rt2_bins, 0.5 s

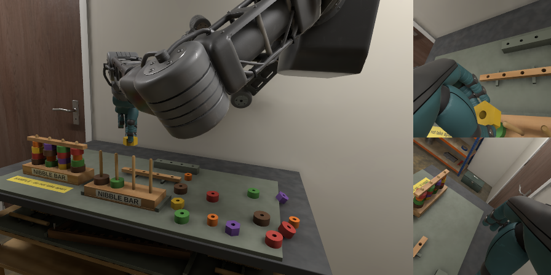R 484 -147 403, 0 0 -100, 100 0 0, 96, tips 15 -12 123, 21 106 124, 4 106 125, -13 107 122. L 491 119 217, -6 10 -99, -53 84 11, 31, tips 15 -23 124, 24 -69 126, 6 -70 125, -10 -42 56. Base. Camera 94 735 400, 24 -94 -23, -96 -26 7

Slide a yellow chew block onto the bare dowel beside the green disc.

0 128 128 128 128 128 128 0 128 128 128 128 128 128 128 128 128 128 128 128 121 129 114 124 127 128 211 128 128 128 128 128 128 128 128 128 128 128 128 128 128 128
